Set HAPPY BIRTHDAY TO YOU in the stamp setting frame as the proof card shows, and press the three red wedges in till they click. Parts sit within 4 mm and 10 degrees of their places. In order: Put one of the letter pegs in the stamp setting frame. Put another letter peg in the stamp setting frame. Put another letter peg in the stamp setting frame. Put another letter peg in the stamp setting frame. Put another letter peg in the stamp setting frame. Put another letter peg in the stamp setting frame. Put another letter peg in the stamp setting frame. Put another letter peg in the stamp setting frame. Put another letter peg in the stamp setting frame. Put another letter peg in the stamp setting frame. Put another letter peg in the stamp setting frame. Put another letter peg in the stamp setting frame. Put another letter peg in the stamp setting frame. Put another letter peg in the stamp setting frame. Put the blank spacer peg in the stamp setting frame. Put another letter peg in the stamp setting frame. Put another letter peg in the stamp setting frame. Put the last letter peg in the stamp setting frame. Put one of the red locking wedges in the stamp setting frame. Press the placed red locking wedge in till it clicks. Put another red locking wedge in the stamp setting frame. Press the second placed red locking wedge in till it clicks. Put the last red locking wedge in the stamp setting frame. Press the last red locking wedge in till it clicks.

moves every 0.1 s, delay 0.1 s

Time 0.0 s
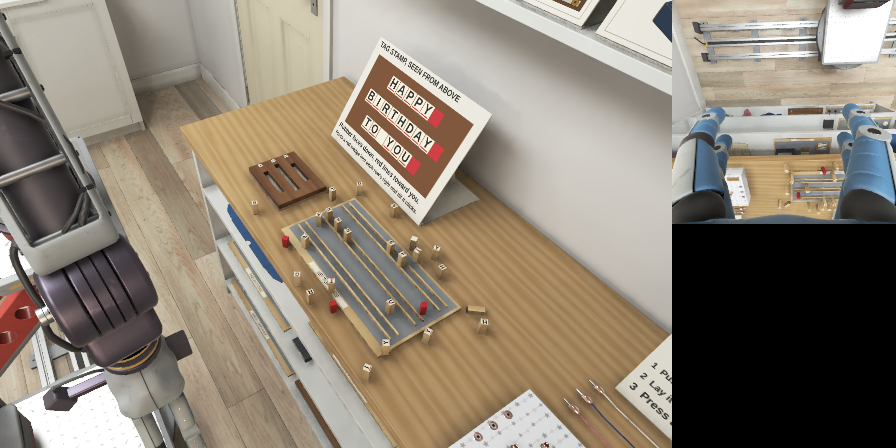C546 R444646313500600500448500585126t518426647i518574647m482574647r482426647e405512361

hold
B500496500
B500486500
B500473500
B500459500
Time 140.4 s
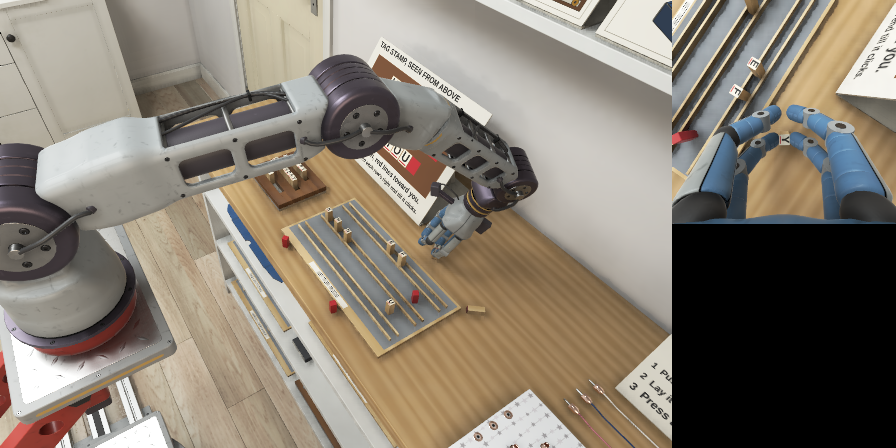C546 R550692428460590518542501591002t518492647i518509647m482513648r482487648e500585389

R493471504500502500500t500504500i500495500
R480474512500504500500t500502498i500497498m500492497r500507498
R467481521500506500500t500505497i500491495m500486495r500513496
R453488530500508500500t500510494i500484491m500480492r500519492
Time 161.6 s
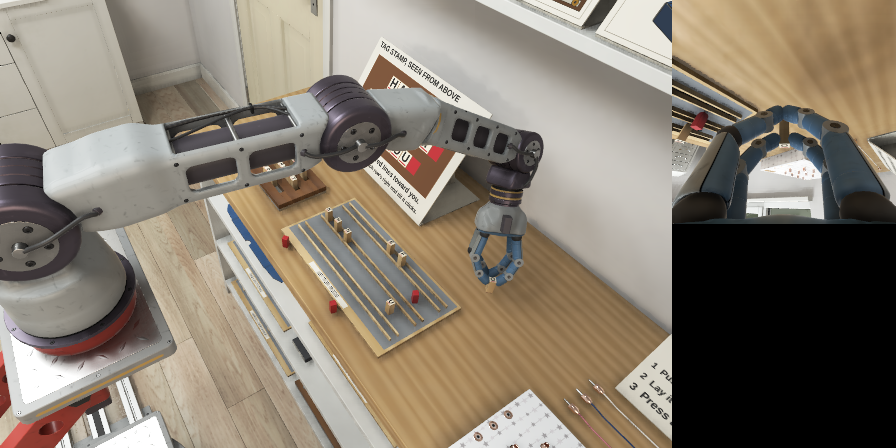C546 R574689401493588454599500485000t518494645i518505645m482512646r482488646e499598395

R500507500
R500513500
R500518500
R500519500
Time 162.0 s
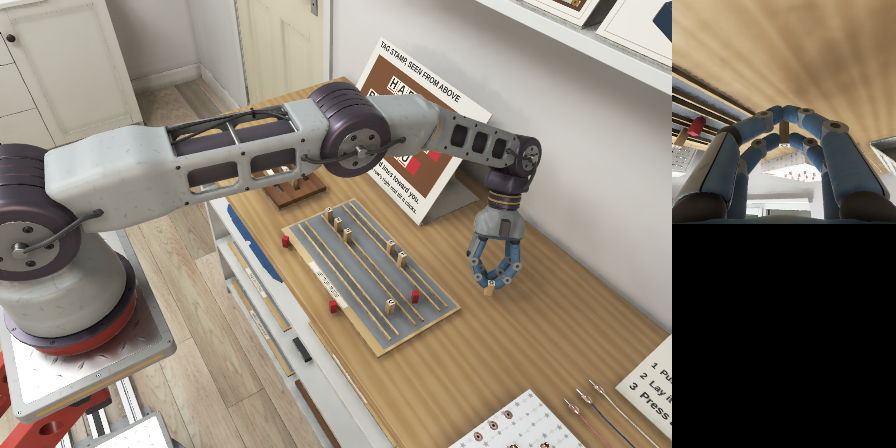C546 R574693401493588454599501485000t518494645i518505645m482512646r482488646e499602395

R500516500
R500511500
R500507500
R500507500
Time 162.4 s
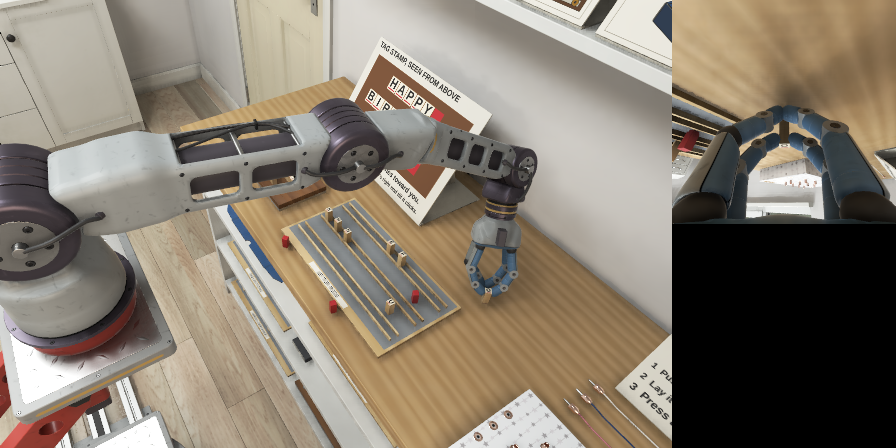C546 R574699401493588454599501485000t518494645i518505645m482512646r482488646e499608395

hold
hold
hold
hold
R500502500
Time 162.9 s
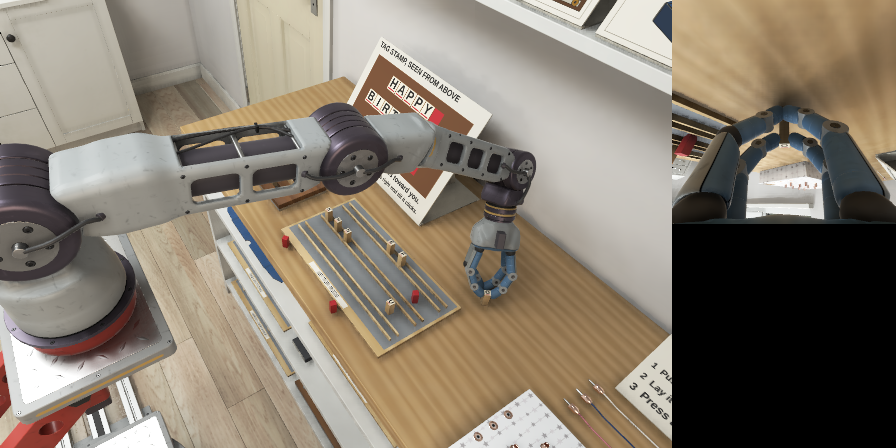C546 R575700401493588454599501485000t518494645i518505645m482512646r482488646e499609395

R500503500
R500503500
hold
hold
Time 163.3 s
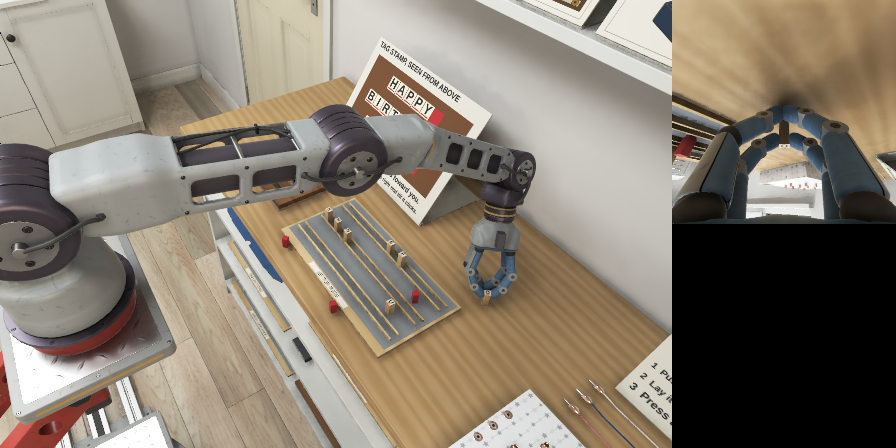C546 R575700401493588454599500485000t518494645i518505645m482512646r482488646e499610395

R500501500
R500500500r500520491
R499500499t500505497i500491495m500487494r500514494
Rt500494500i500505499m500499498r500501498
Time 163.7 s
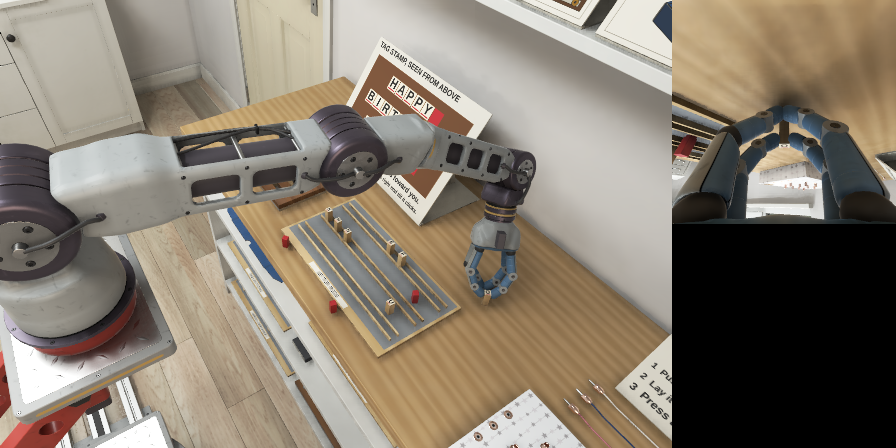C546 R575700401493588454599500485000t518494645i518505645m482512646r482488646e499609395

R500500500t500487501i500515501m500508500r500492500
Rt500487501m500509500r500491500
Rt500491501i500512502m500509501r500491501
Rm500504501r500496501
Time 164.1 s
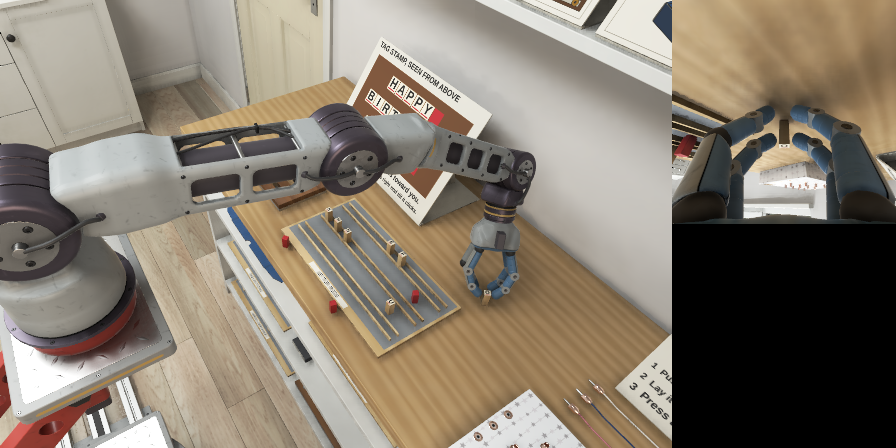C546 R574700401493588454599501485022t518480646i518518646m482520646r482480646e499609395

hold
Rm500499500
Rr500501500
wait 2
R500497500
R500493500
R500489500
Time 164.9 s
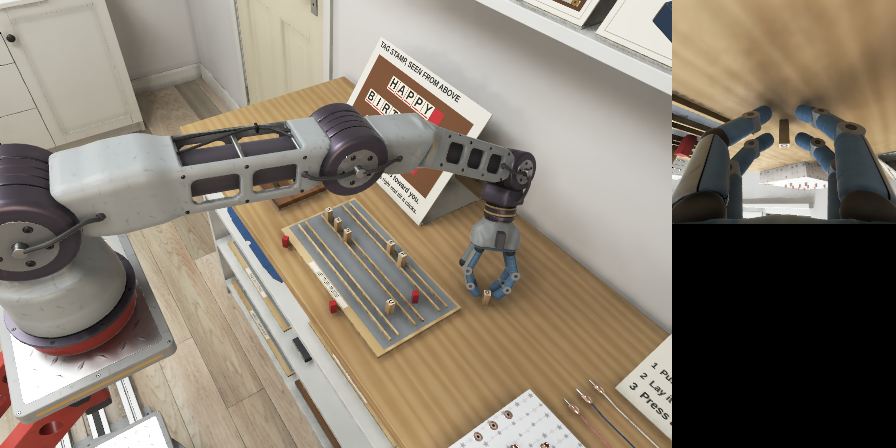C546 R575699401493588454599500485025t518480647i518521647m482521647r482479647e499608395

R500486500
R501474500500501500500
R501464500502504499500t500502500i500498500m500498500r500502500
R502472499506513498500t500502499i500496499m500497499r500504499
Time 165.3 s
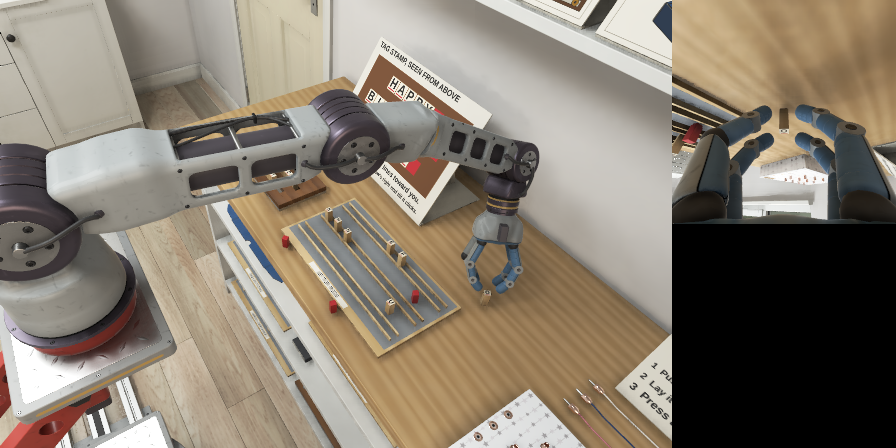C546 R575691401493589454599500484025t518480647i518521647m482521647r482479647e499598395

R504488497510522497500t500507498i500490497m500490497r500511497
R506498496514530495500t500501500i500498500m500499500r500502500
R505496494517536492500t500504499i500494498m500494498r500506498
R505496494517539489500t500497501i500504501m500504501r500495501
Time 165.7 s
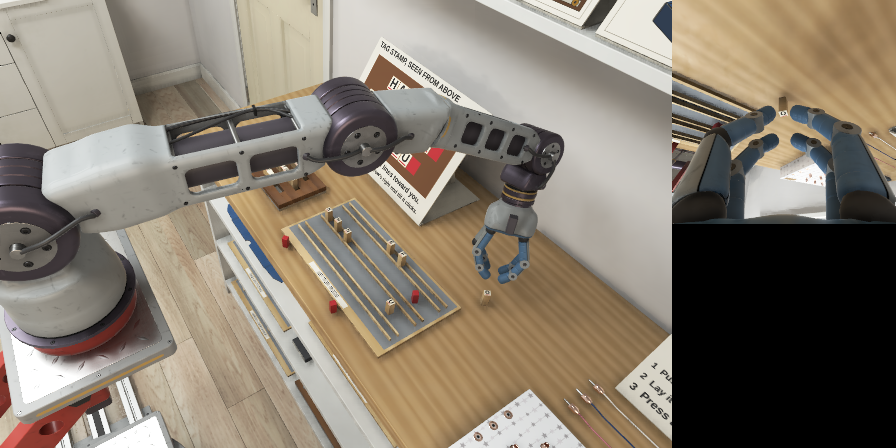C546 R576685400486595473588499452015t518484646i518515645m482515645r482486646e502592387

R504496493515539487500i500504501m500503501
R502496494513539485500
R501496493511539483500m500502501
R500496493508539481500
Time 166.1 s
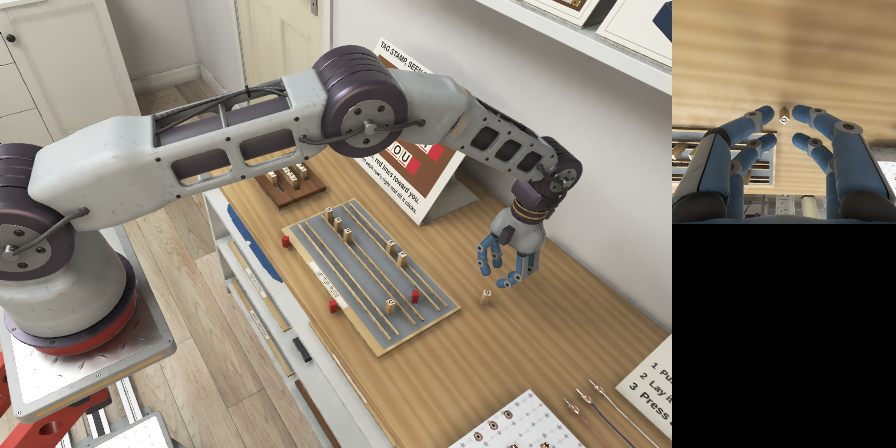C546 R578684398498600498548500412020t518482646i518518646m482518646r482482646e500572378

R499497493506538481500
R498497496503534482500
R498500498501527486500
R498510499500517491500
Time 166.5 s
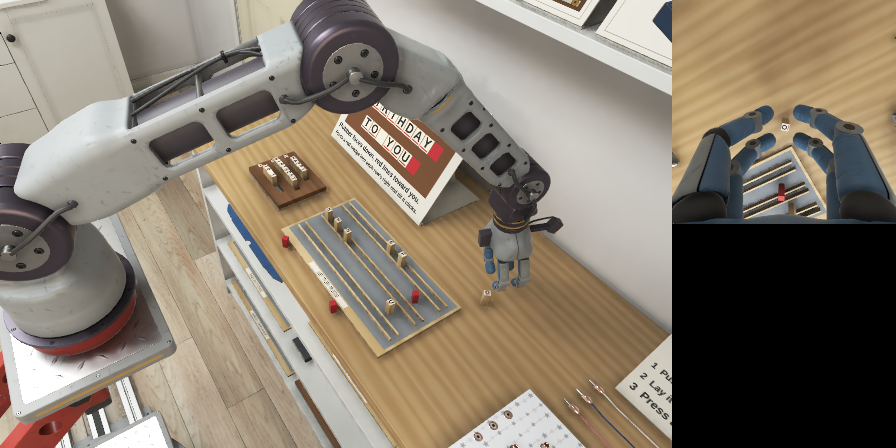C546 R578683396523597499498500400021t518481646i518518646m482518646r482482646e495559378

R499518499500509495500
R499515500
R500506500
hold
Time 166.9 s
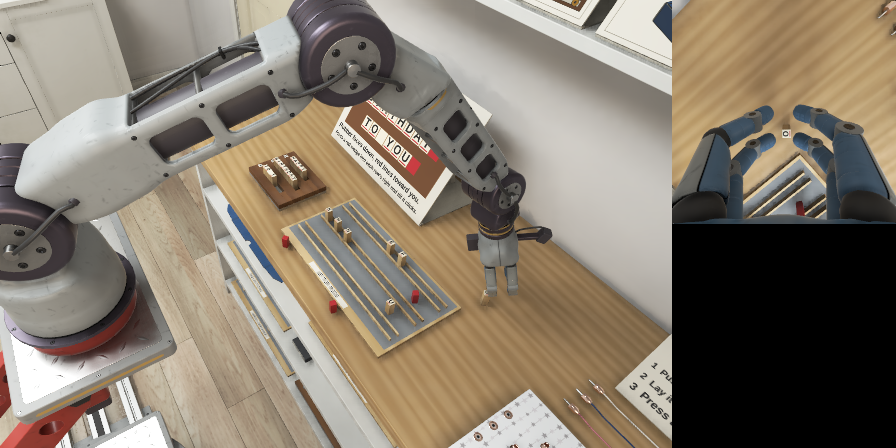C546 R578688395529596496486501401021t518481646i518518646m482518646r482482646e496561379

hold
R499507499
R499515498
R499519498
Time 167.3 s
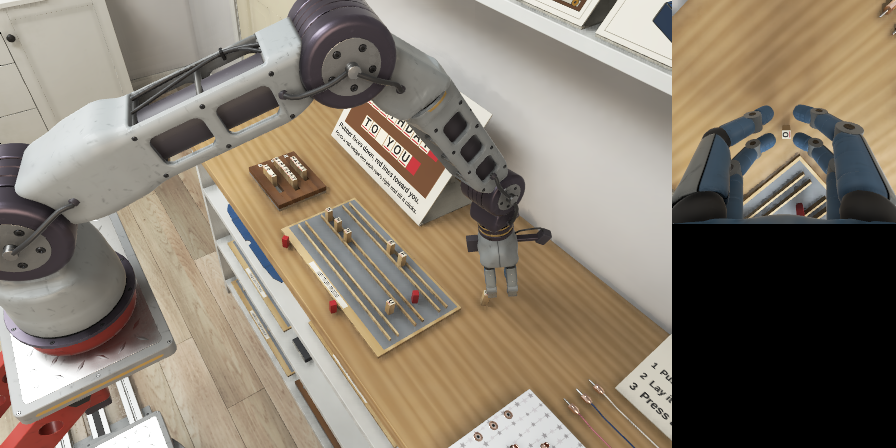C546 R578690395529596496486500401021t518481646i518518646m482518646r482482646e497564380

R500515499t500501500i500499500m500499500r500501500
R500510500t500504500i500496500m500496500r500504500
R500504500
Rt500504500i500496500m500496500r500504500
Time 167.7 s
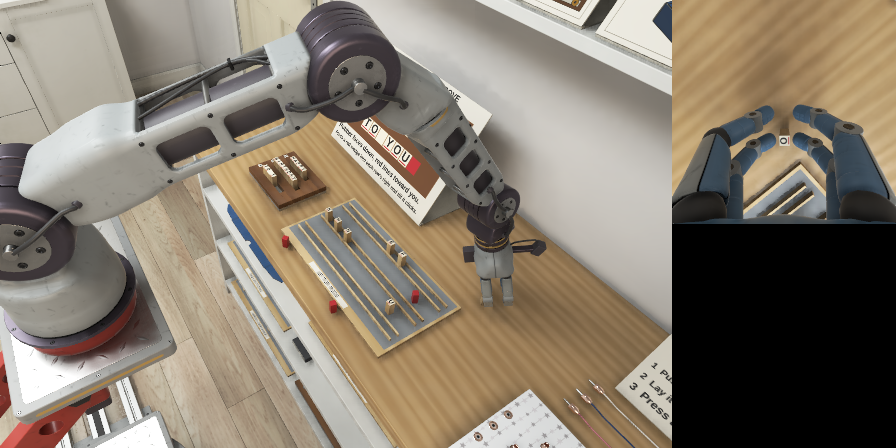C546 R578695395529596496486500401016t518484646i518516646m482516646r482484646e498567380

R500499500t500504500i500496500m500495500r500504500
R500492500t500504500i500496500r500504500
R500483500t500504500i500496500m500498500r500501500
R499475501500499500500t500504500i500495500m500501500r500499500
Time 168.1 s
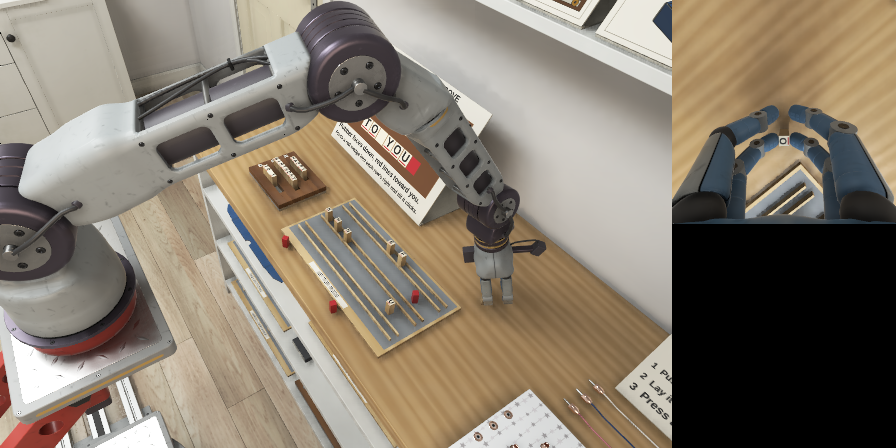C546 R578694395529596496486500401007t518489646i518512646m482513647r482486647e497564379

R496472504500495501500t500504500i500495500
R489475510500485503500t500504500i500495500
R481483517500474505500t500504501i500496500
R474491524499464506500t500502499i500495498m500493498r500506498
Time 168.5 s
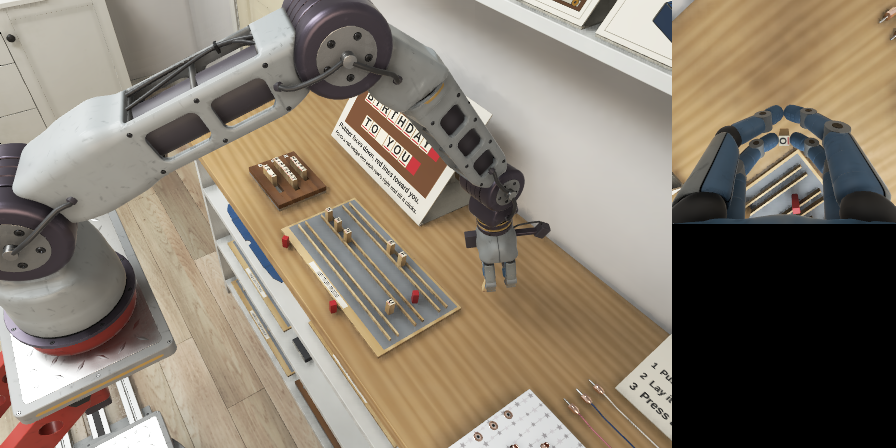C546 R575683398527596500500500400000t518493646i518507647m482514647r482485647e493556379

R469495529498457506500t500501500i500498500m500498500r500502500
R465498531497453507500t500502499i500498499m500499500r500501500
R463498531497452507500t500507497i500491496m500492497r500508497
R461499531496452506500t500512495i500484492m500484493r500515494
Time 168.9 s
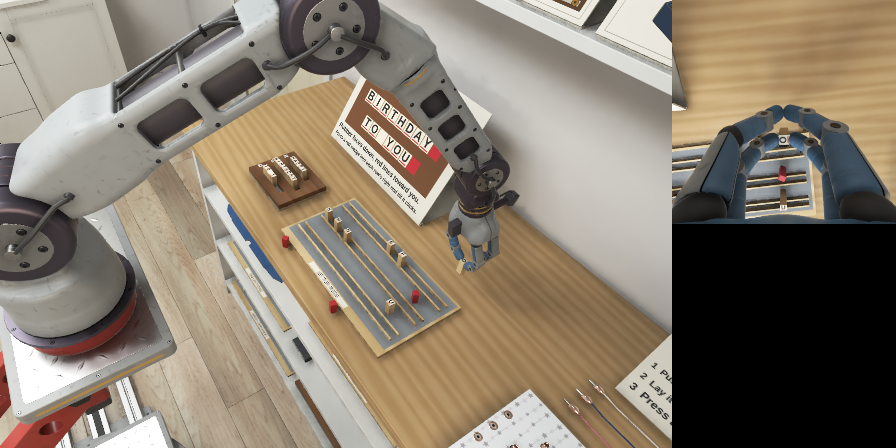C546 R561681410515598510558499419000t518494647i518507647m482513647r482486647e490551384

R460499531495451504500t500515493i500479489m500480490r500520491
R460499531495451503500t500514493r500519491
R459498529496451502500
R458499527496452502500
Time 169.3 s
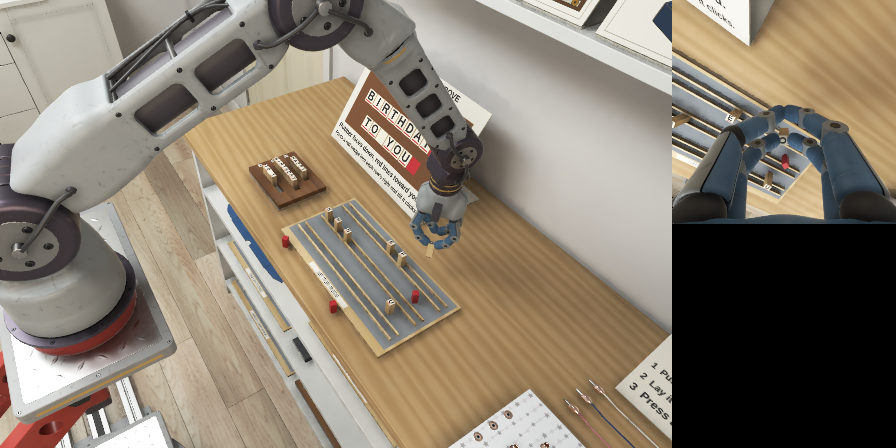C546 R544681423503600509597499475000t518496646i518506647m482511646r482488646e484548392

R458499526496452501500
R459499525497452500500
R459499524498452499500
R459500523499452499500
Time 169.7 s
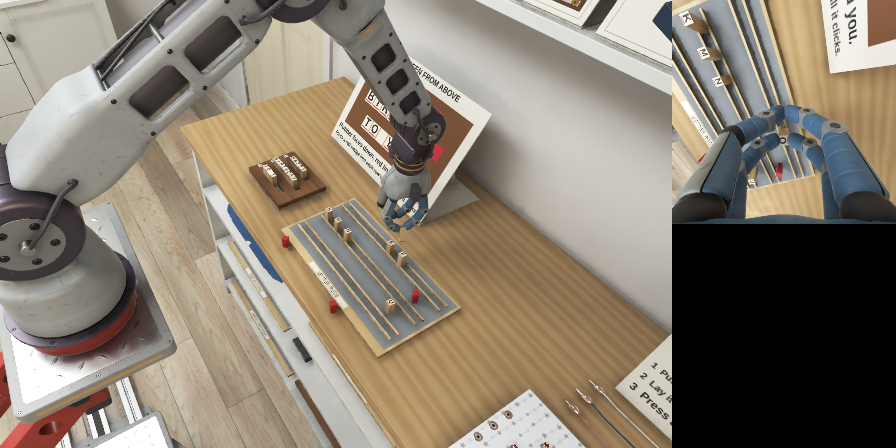C546 R526680434498600504590500543000t518496646i518506647m482511646r482488646e477544401

R459500522499452500500
R461500521499452501500
R462499520500451501500
R463500519500451502500
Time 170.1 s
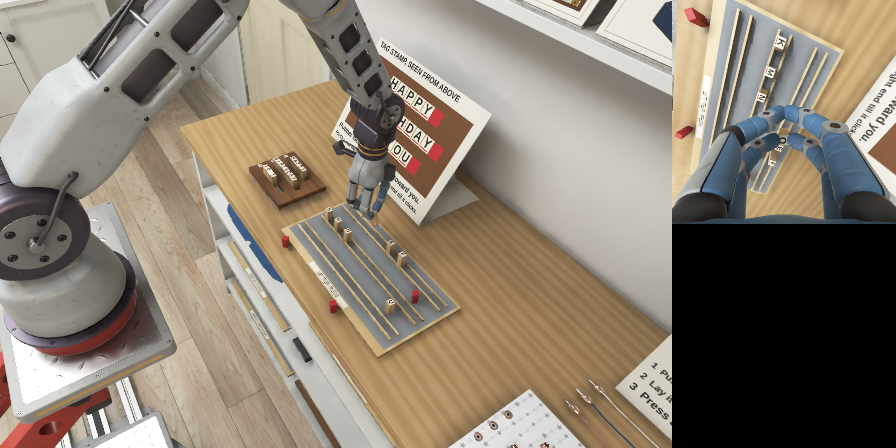C546 R510680443497600501541500591000t518496646i518506647m482511646r482488646e468540409

R464501519500452503500
R466501520500452503500
R467500520500452504500
R468501520498452504500
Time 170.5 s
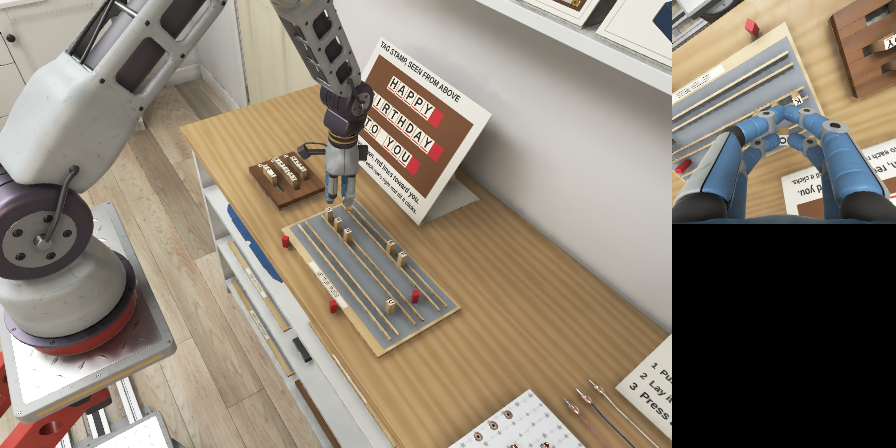C546 R495680451495600498473500596000t518496646i518506647m482511646r482488646e461540416

R469501521497452504500
R470501523496452504500
R471502523495452504500
R471502525494452503500
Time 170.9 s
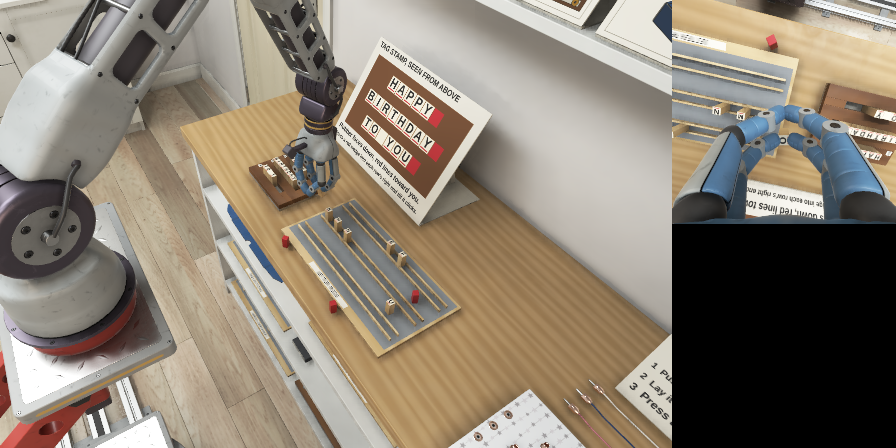C546 R482681460493599489417501556000t518496646i518506647m482511646r482488646e453542425

R471502526494452503500
R471502527493452501500
R471502527493453500500
R473501525494458499500
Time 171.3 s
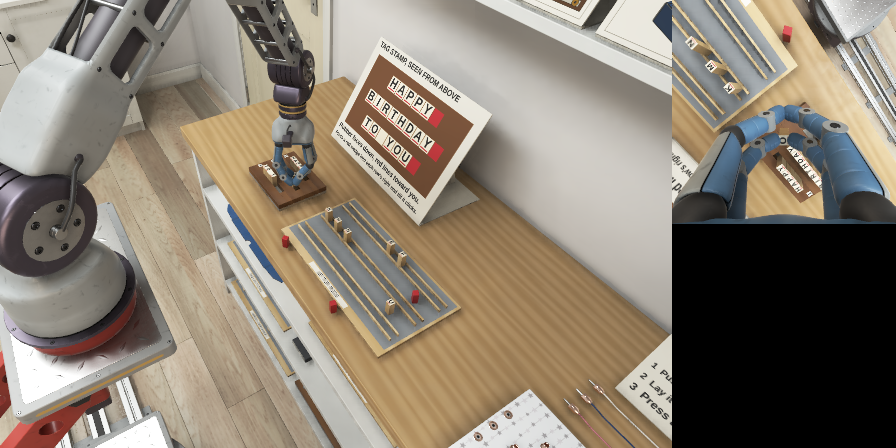C546 R470682470503597477400501490000t518496646i518506647m482511646r482488646e441546435

R479502521495466499500
R486505513497478499500
R493507507499489499500
R498512503500496499500
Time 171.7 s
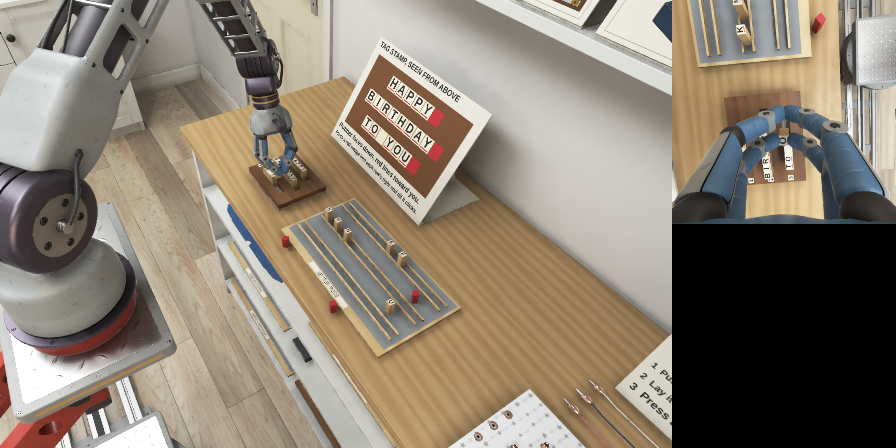C546 R463683478514596475414500450000t518496646i518506647m482511646r482488646e434548440

R499516501
R500513500
hold
hold
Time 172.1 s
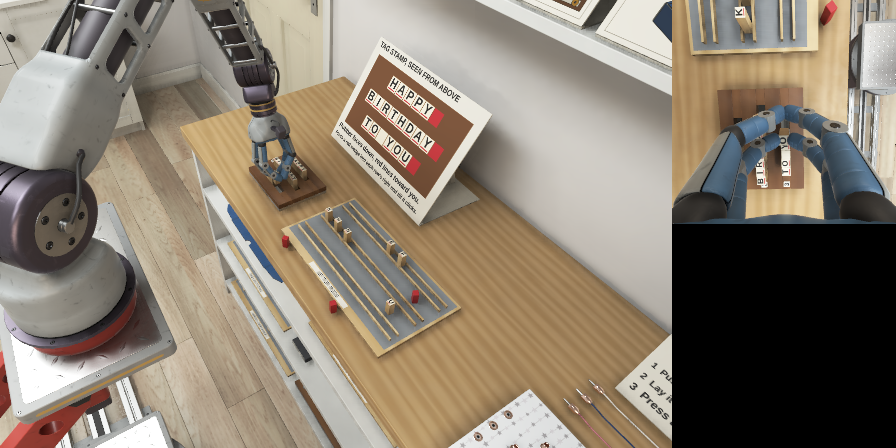C546 R463688478516596475415500448000t518496646i518506647m482511646r482488646e434552442

R500503500
R500505500
hold
hold
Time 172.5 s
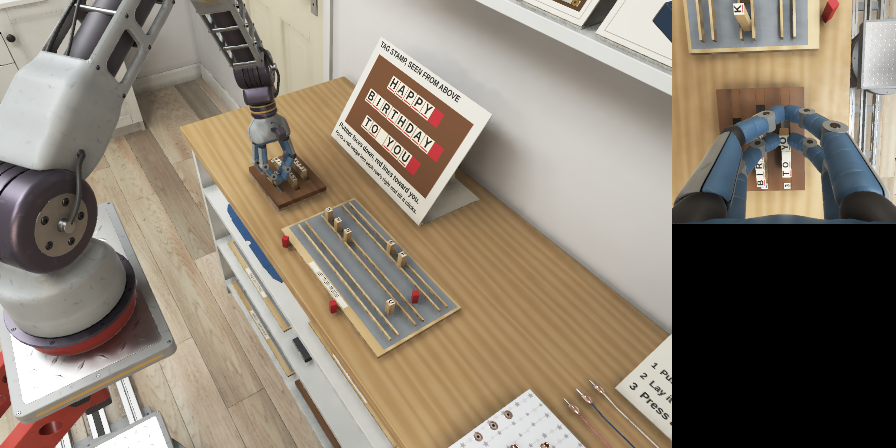C546 R463689478516596475414501448000t518496646i518506647m482511646r482488646e434553443

hold
R498500499
R497500499500499500500
hold
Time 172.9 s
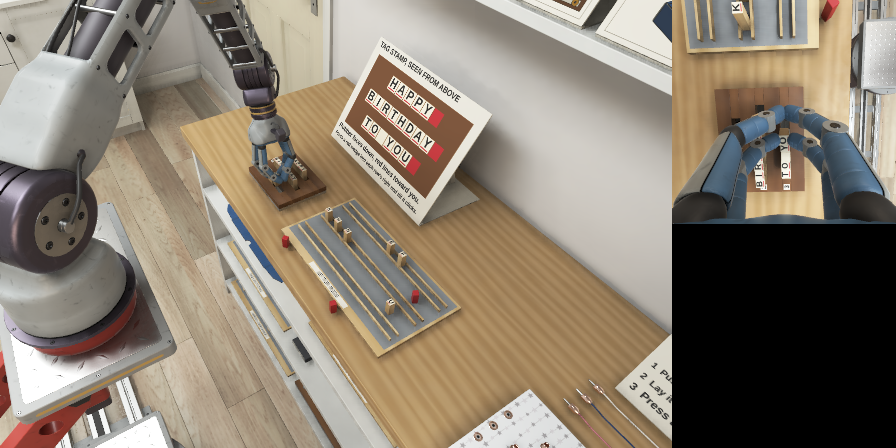C546 R462689478516596475415501448000t518496646i518506647m482511646r482488646e434552443

R500501500
R500505500
R500508500
R498508501501500499500
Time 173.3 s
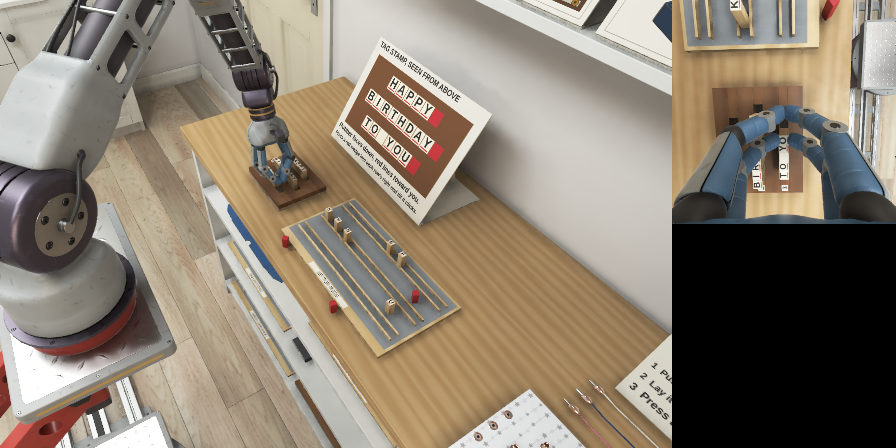C546 R462691478516596475415501447000t518496646i518506647m482511646r482488646e434554443

R497507501502500498500
R498506501502500497500
R499504500
R499502500
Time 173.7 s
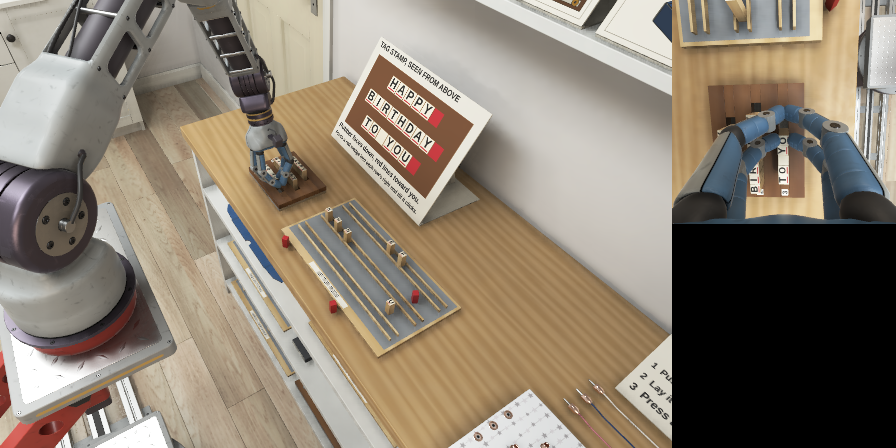C546 R461693478519596477415504448000t518496646i518506647m482511646r482488646e433554444

hold
hold
R500502500501500498500t500511494i500482491m500484493r500517493
R499501499502500497500t500502497i500493495m500492496r500509496
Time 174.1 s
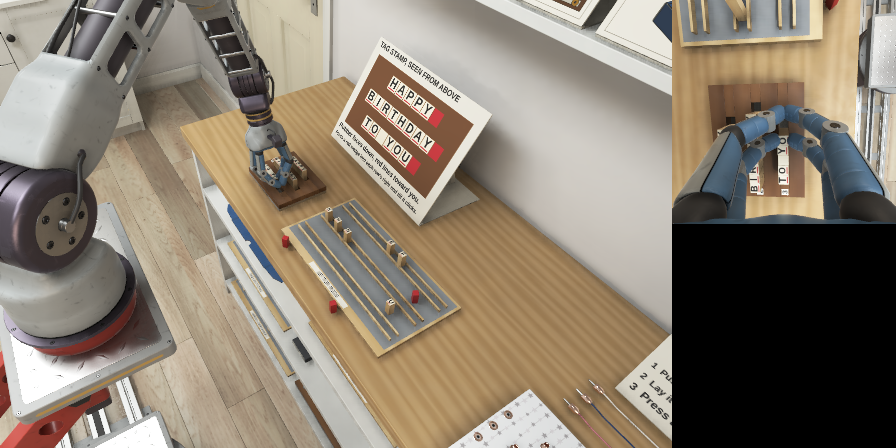C546 R461693479520596478415506448000t518496646i518506647m482511646r482488646e433554444

R498501499502500496500t500492500i500506499m500502500r500499500
R499501499502500496500t500489501i500511500m500505501r500496501
R499500500502500497500m500506501r500496501
R500497500t500497500i500504501m500502501r500500501
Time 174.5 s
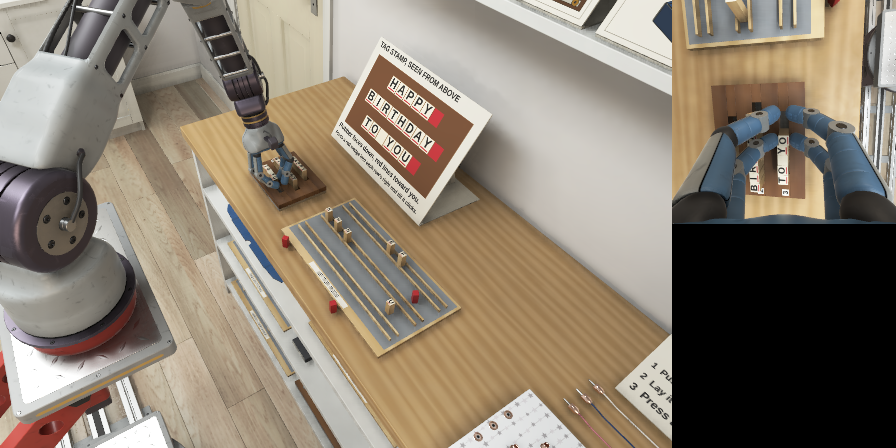C546 R461693478525595481415511448012t518485647i518514646m482515646r482484647e431553444

R501489501498500503500t500497500i500504501m500503501r500498500
R502483500496500506500t500497500m500503500r500498500
R503484498496500505500i500503500m500502500
R505489494
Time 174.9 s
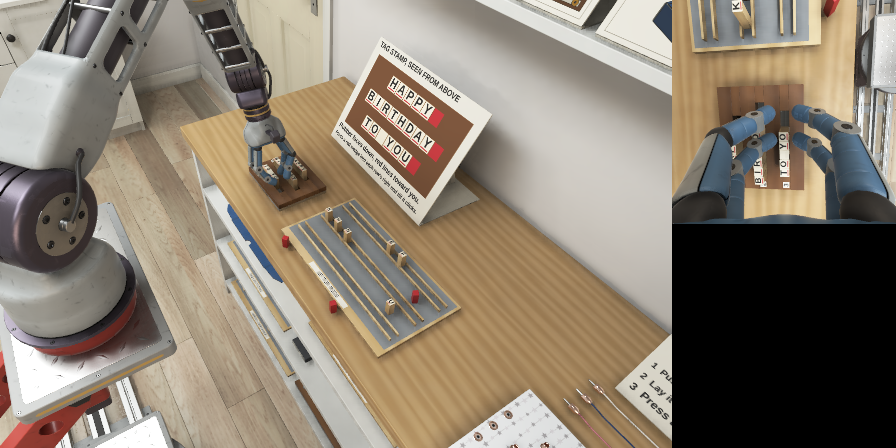C546 R461688478519596478415505448019t518482647i518517647m482518647r482482647e432550442

R512492484t500499500
R520494472499501500500
R529496460498501500500
R534496453497501499500
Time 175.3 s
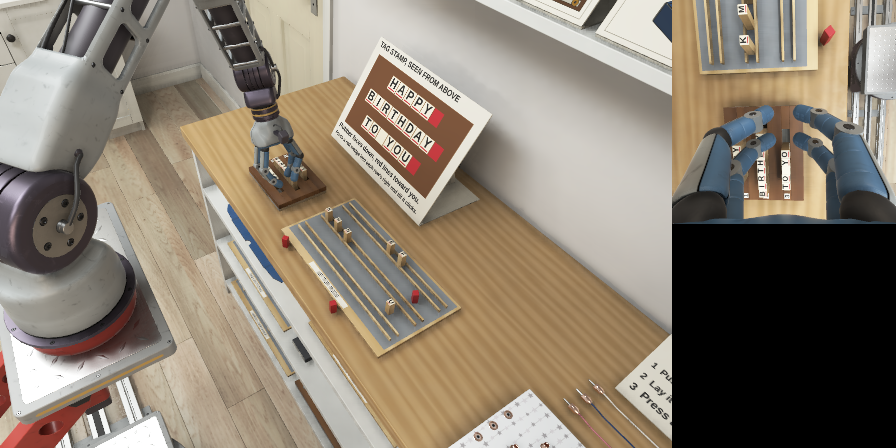C546 R469685467519595476415504448021t518481647i518518647m482518647r482482647e438546437

R536496448497501499500
R536496448497501499500
R537496448497502499500
R537497449497502499500
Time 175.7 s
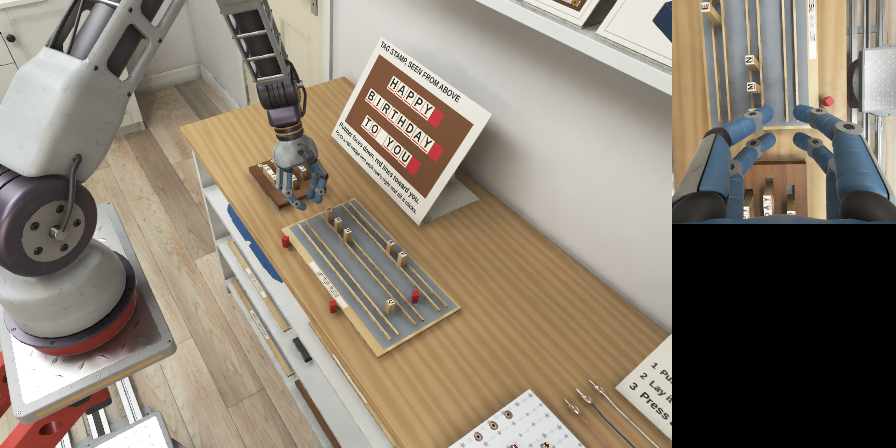C546 R484684445519594472414503450021t518481647i518518647m482518647r482482647e449541427

R537498448497501499500
R536500448497501499500
R536500449497501499500
R537501449497501499500
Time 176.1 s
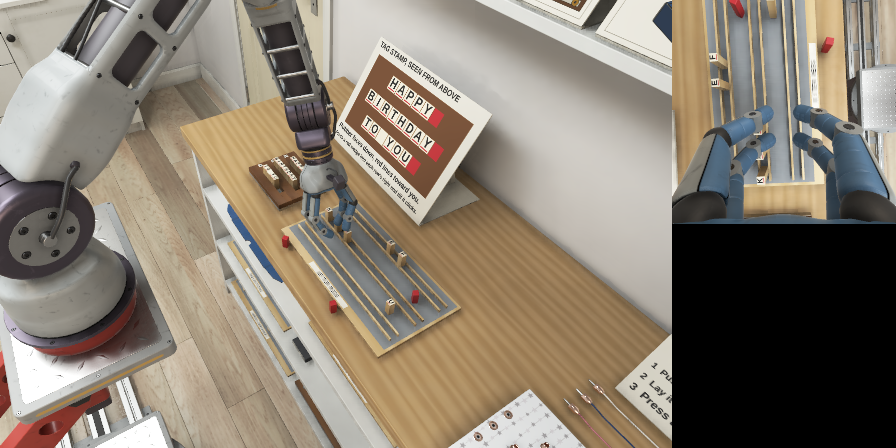C546 R499683424520593468413502451021t518481647i518518647m482518647r482482647e461539416

R537502449497501499500
R536503449497501499500
R536504449497501499500
R536504449497501499500
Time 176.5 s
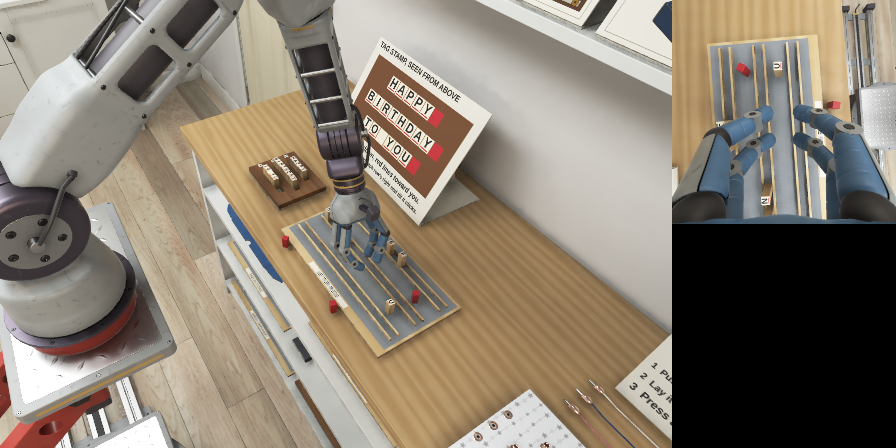C546 R514684402520591464412501453021t518481647i518518647m482518647r482482647e473540403

R532504456498501499500
R525504465498501499500
R516505478
R508506489
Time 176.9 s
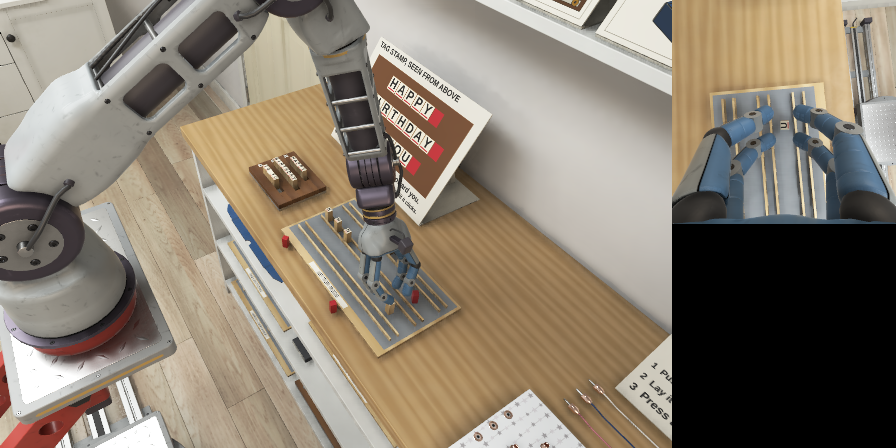C546 R525686387520590462411500454021t518481647i518518647m482518647r482482647e480543394

R502504496
hold
hold
R500500501
R500501501
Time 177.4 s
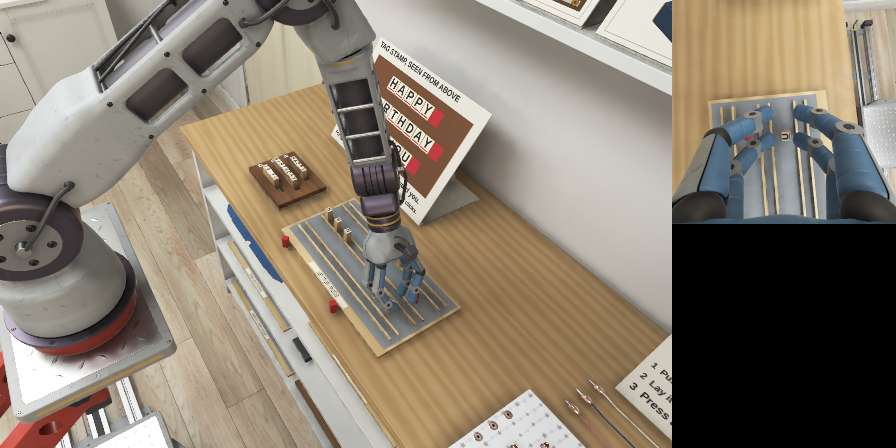C546 R526687386520590462411500454021t518481647i518518647m482518647r482482647e481544393

R499505500
R498509499
R499513499
R500514499t500502500i500498500m500498500r500503500
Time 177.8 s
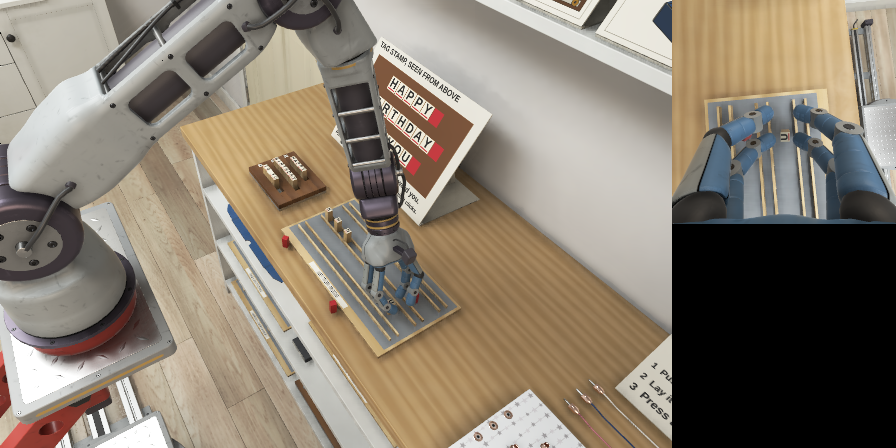C546 R525691386520590462411500454021t518481647i518518647m482518647r482482647e483547394

R500510500t500506500i500495500m500495500r500506500
R500504500m500495500
Rt500506500i500495500m500495500r500506500
R500499500t500505500i500495500m500495500r500506500
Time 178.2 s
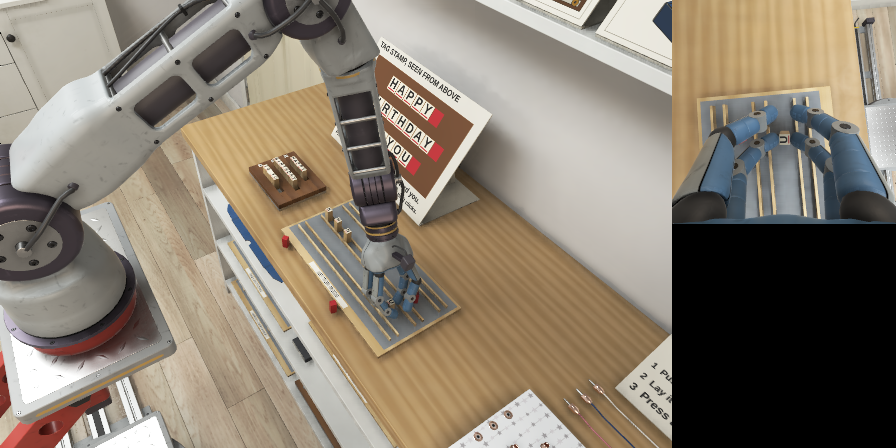C546 R525693385520590462411500454010t518487647i518514647m482514647r482487647e484549394

R500492500t500505500i500495500m500499500r500501500
R500483500t500505500i500495500
R498475502t500505500i500495500r500500499
R495472507i500495500r500501499
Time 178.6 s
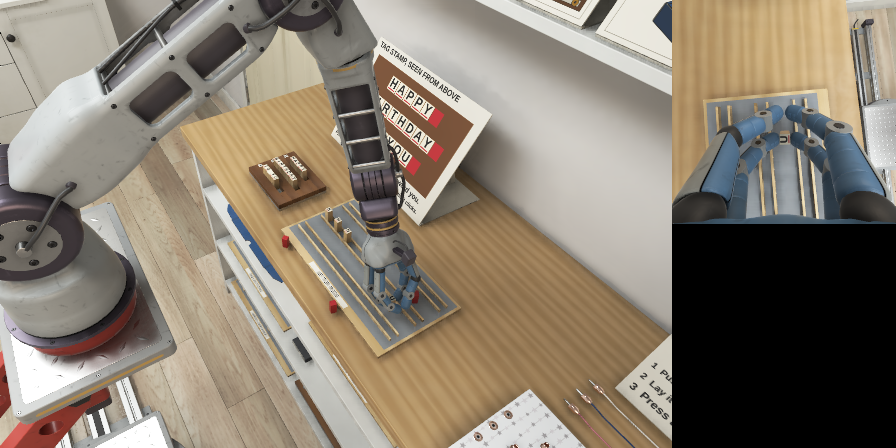C546 R525687386520590462411500454000t518494647i518508647m482514647r482487648e481544393

R488477519500499500500t500502498i500496498m500493497r500507497
R479486531t500506496i500491495m500487495r500513495
R469493545499499500500t500511493i500484491m500481491r500520491
R463495553t500513493i500482490m500479490r500522489
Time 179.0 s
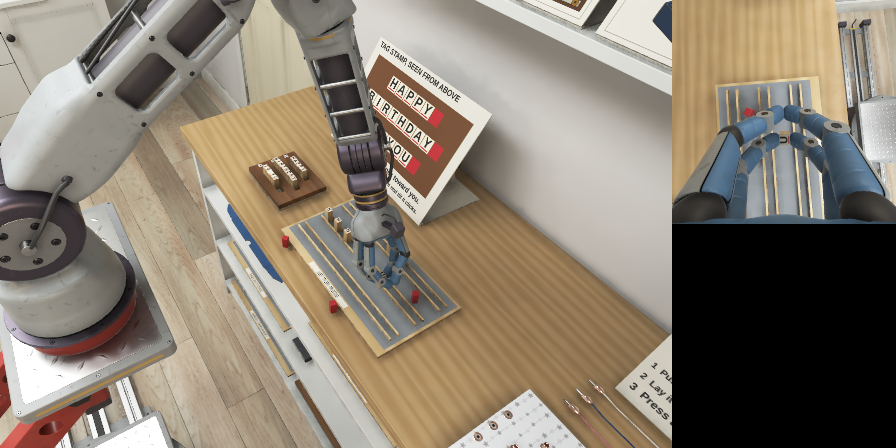C546 R517680398521590462412500453000t518495646i518506646m482513647r482489647e472538400

R461496557500499500500t500512494m500479490r500522490
R461496557i500483491r500521490
R461498557500499500500
R460499557500499501500
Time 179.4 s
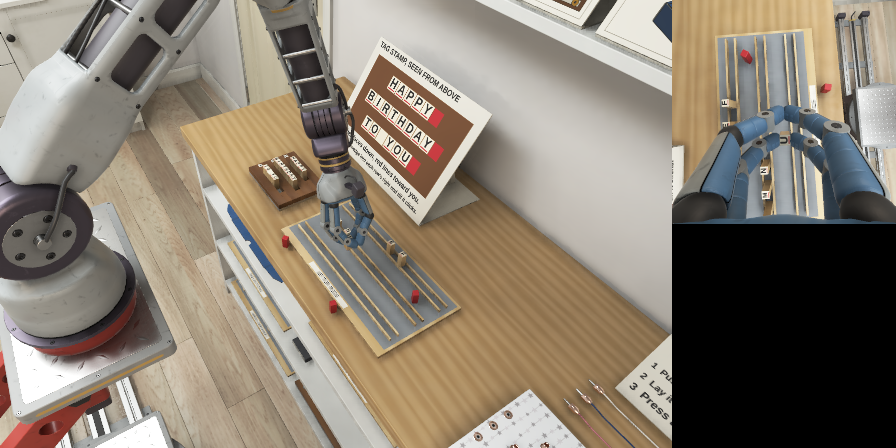C546 R501679422522590462413501451000t518495645i518506645m482512646r482489646e459538416

R460500557500499501500
R461501557
R461503557500499500500
R461503557501499500500
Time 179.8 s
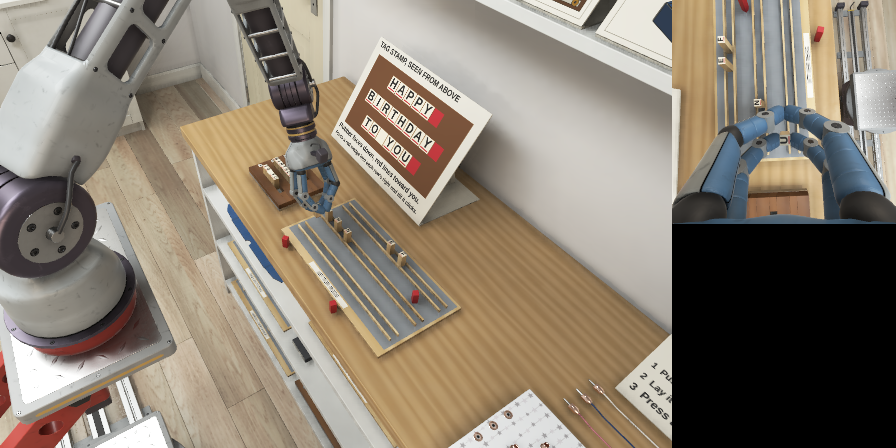C546 R484679446522590462413500450000t518495645i518506645m482512646r482489646e447541429

R461504557501499500500
R462505556
R466506549500499501500
R473505539500498501500
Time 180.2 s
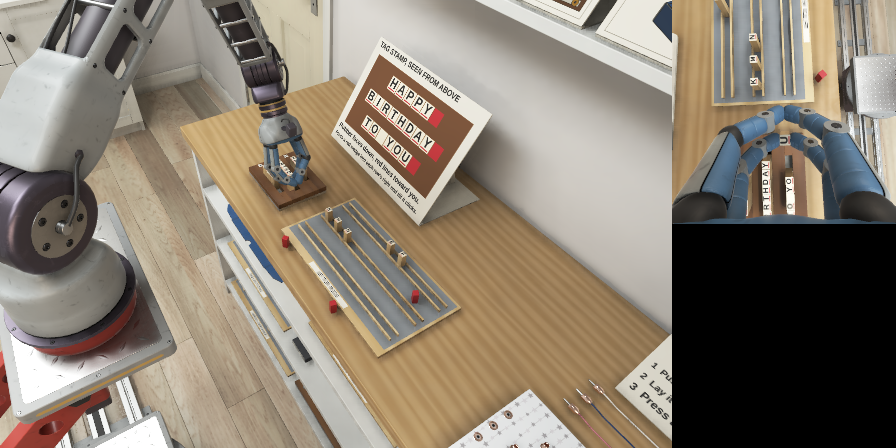C546 R469681469523590462414500449000t518495645i518506645m482512646r482489646e435549440

R484506525
R492509512
R497514503
R499517501
